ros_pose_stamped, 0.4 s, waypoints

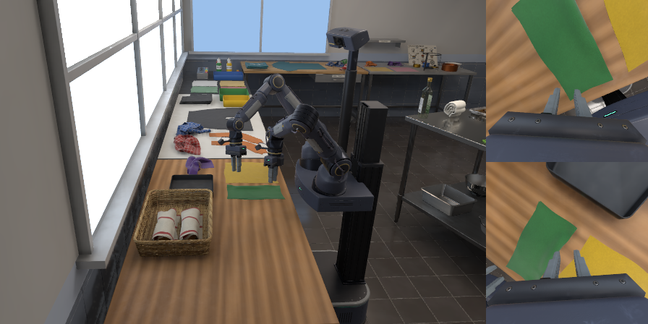R 491 -21 87, -3 26 -97, 60 -77 -22, 26. L 327 105 88, 4 13 -99, -62 -77 -13, 27. Base. Camera 616 1813 905, -8 -92 -39, -100 8 2
right_pose: {position: {x: 0.4913, y: -0.0214, z: 0.0869}, orientation: {x: -0.939, y: -0.318, z: -0.030, w: 0.127}}
right_gripper: {position: 0.0261}
left_pose: {position: {x: 0.3268, y: 0.1045, z: 0.0878}, orientation: {x: -0.942, y: 0.329, z: 0.003, w: 0.068}}
left_gripper: {position: 0.0271}
base: {forward: 0.0000, left: 0.0000, turn_left: 0.000}

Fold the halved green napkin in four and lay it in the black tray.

right_pose: {position: {x: 0.4744, y: -0.0128, z: 0.0872}, orientation: {x: -0.883, y: -0.460, z: -0.034, w: 0.087}}
right_gripper: {position: 0.0291}
left_pose: {position: {x: 0.3500, y: 0.1358, z: 0.0873}, orientation: {x: -0.878, y: 0.477, z: -0.008, w: 0.017}}
